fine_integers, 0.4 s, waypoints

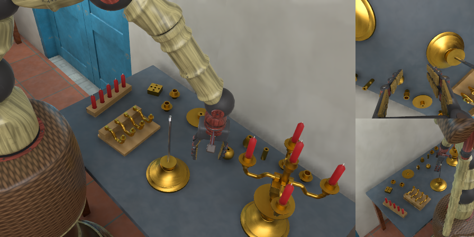R 542 -278 848, 12 13 -98, -69 73 1, 73. Base. Camera -22 -741 1700, 48 53 -70, 77 -64 4
54246,-27817,84800,-10986,27651,1184,7260,0,0,0

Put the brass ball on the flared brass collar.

64939,-27671,82957,-7099,26045,1707,7260,0,1,2
